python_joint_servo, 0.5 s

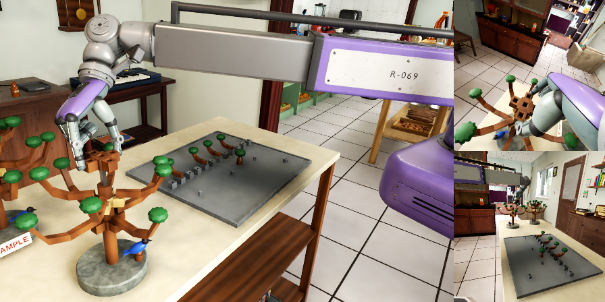R joints -48 92 257 41 -90 -53, 429 619 261, -35 -14 -93, -32 95 -2, 34, tips 15 9 122, 15 83 123, 7 33 70, -8 28 64, -17 31 57. Torso joints 706. Base. Camera -132 765 531, 72 -55 -42, -59 -81 5
arm.servo_j([-0.830, 1.610, 0.257, 0.720, -1.578, -0.923])
arm.gripper.move(0.034)
arm.move_thumb(0.015, 0.009, 0.122)
arm.move_index(0.015, 0.083, 0.123)
arm.move_middle(0.007, 0.033, 0.070)
arm.move_ring(-0.008, 0.028, 0.064)
arm.move_little(-0.017, 0.031, 0.057)
torso.move(0.706)
base.move(0.000, 0.000, 0.000)

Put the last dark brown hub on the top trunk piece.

arm.servo_j([-0.828, 1.596, 0.257, 0.720, -1.568, -0.933])
arm.gripper.move(0.019)
arm.move_thumb(0.015, 0.027, 0.120)
arm.move_index(0.016, 0.064, 0.122)
arm.move_ring(-0.008, 0.028, 0.062)
arm.move_little(-0.016, 0.031, 0.057)
